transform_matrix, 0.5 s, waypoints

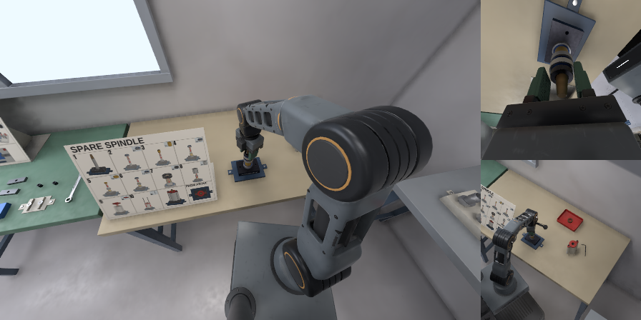R 415 177 133, 0 0 -100, -71 -70 0, 42. Base. Head 5 54. Camera 13 173 633, 58 5 -81, 9 -100 0
matrix: 0.702 -0.712 0.003 0.415 -0.712 -0.702 -0.001 0.177 0.003 -0.002 -1.000 0.133; gripper: 0.042
base: 0.000 0.000 0.000
head: 0.090 0.946

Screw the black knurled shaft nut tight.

matrix: 0.978 0.208 0.002 0.415 0.208 -0.978 0.001 0.177 0.002 0.000 -1.000 0.133; gripper: 0.025
